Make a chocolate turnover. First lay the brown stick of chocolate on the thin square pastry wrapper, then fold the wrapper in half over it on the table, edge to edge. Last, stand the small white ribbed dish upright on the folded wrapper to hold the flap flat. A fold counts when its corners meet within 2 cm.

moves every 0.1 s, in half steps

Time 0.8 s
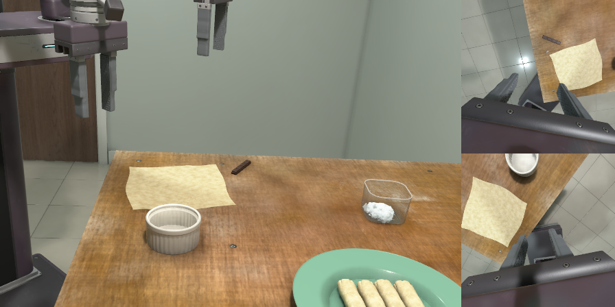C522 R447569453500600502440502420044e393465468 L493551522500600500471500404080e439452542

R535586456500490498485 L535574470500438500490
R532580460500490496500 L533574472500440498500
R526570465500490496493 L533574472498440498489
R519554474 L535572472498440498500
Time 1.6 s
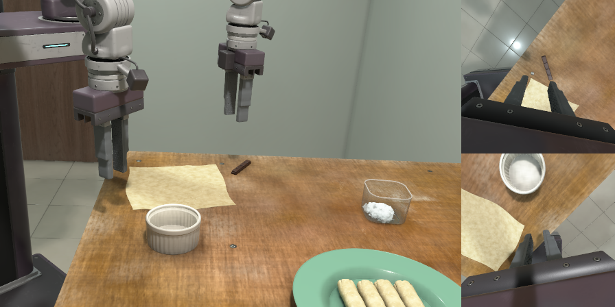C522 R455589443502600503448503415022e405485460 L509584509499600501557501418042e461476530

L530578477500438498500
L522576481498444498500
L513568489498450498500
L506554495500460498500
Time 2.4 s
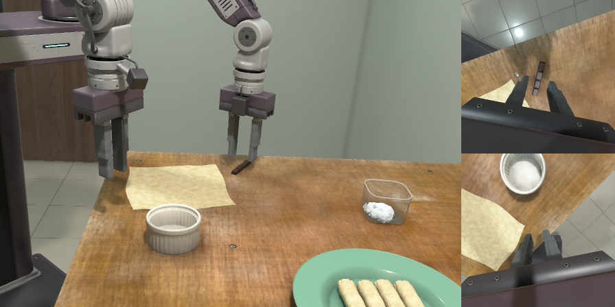C522 R455589443502600503448503415022e405485460 L513604506500600500589500455039e468495526

hold
hold
L498498500
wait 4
R496498500 L496496500
R494498501
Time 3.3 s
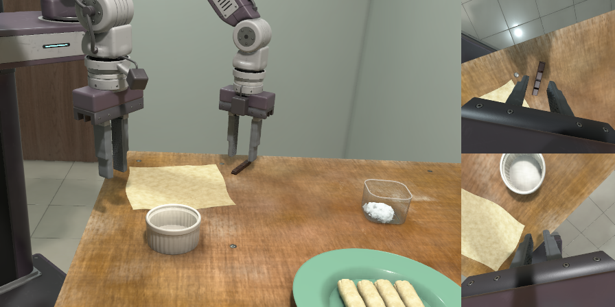C522 R455589443502600503448503415022e405485460 L513604506500600500589500455039e468495526

L496496500
R496498500
hold
hold
L498506500
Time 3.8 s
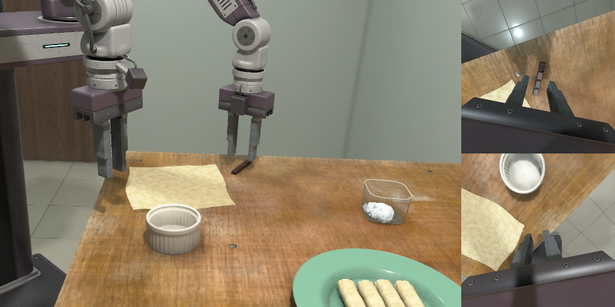C522 R455589443502600503448503415022e405484460 L513604506500600500589500455039e468495526

L498520498
L498530498
L496532498
L496522500
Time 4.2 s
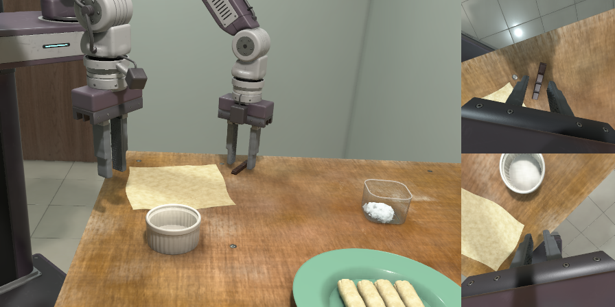C522 R455589443502600503448503415022e405484460 L513610506500600500589500455039e469499525

L498508500
hold
hold
L498498500500500500470
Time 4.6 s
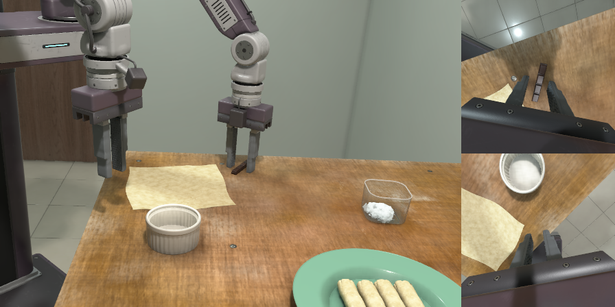C522 R455589443502600503448503415022e405484460 L513611506500600500589500455039e469500525

hold
hold
hold
hold
hold
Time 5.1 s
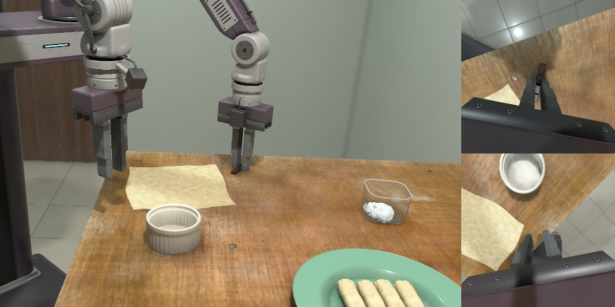C522 R455589443502600503448503415022e405484460 L513611506500600500589500455012e469500525

L494488499
L487474495
L477458488500508500500
L462448482500518500500
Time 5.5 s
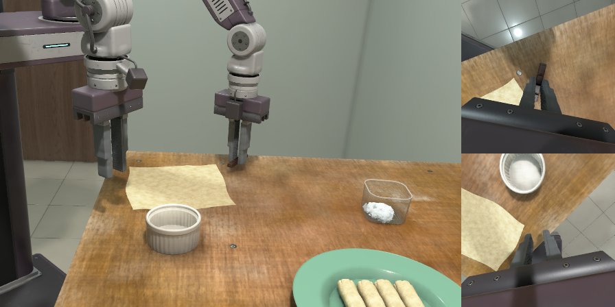C522 R455589443502600503448503415022e405484460 L510605504501600500587500451012e468495525

L441456472500532500500
L423472462500544502500
L421486458500550502500
L425496462500554502500
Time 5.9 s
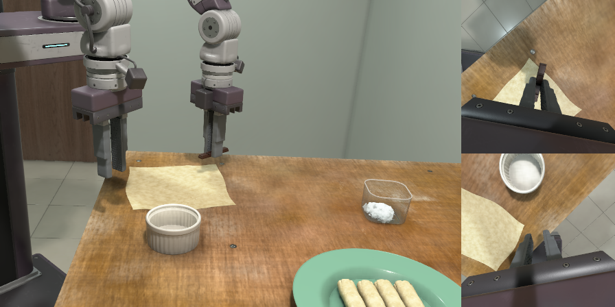C522 R455589443502600503448503415022e405484460 L495600496501600500567500426012e460484520

L426500464500556502500
L423500462500554500500
L421506460500548500500
L423514460500540502500
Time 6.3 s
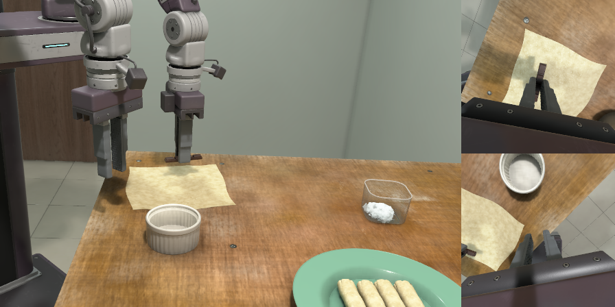C522 R455589443502600503448503415022e405484460 L481601489501600501538500408012e453480513

L440530468498528502500
L460542480498518502500
L479540492
L490530497
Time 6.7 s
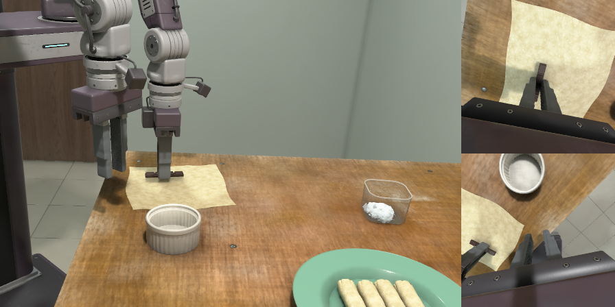C522 R455589443502600503448503415022e405484460 L472608484500600500524501403012e450485507

L496514498
hold
L498498500
hold
L498500502500500500518
